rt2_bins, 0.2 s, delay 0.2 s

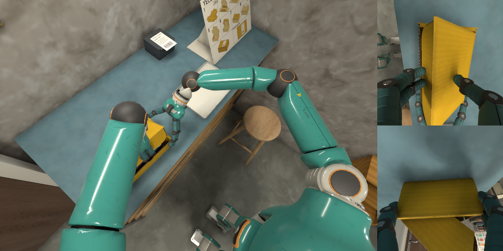R 593 -106 901, 5 69 -72, -100 7 0, 126, tips 0 -79 143, 12 71 147, -12 72 146. L 580 9 984, 9 2 -100, 99 -5 9, 47, tips 0 32 145, 12 -32 147, -12 -32 147. Base. Camera 385 80 1552, 19 -39 -90, -78 -62 11

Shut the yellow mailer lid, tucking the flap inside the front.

0 128 128 128 128 128 128 14 128 128 128 128 128 128 128 128 128 126 127 123 129 133 128 193 128 128 128 128 128 128 128 129 128 128 128 128
